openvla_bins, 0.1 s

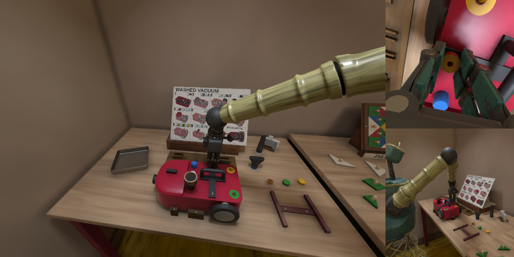R 93 155 645, 0 85 53, -9 52 -85, 24. Base. Camera 624, 0 -85 -52

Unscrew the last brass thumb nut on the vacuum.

128 128 128 128 104 114 40 128 128 128
